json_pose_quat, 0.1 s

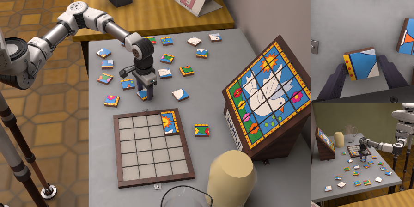R 677 -140 19, 0 0 -100, -16 99 0, 59. Base. Camera 302 -1007 960, 30 61 -73, 90 -44 -1
{"arm": {"position": [0.677, -0.140, 0.019], "rotation": [0.001, -0.082, 0.997, -0.002], "gripper": 0.059}, "base": [0.000, 0.000, 0.000]}

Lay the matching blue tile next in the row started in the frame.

{"arm": {"gripper": 0.046}}
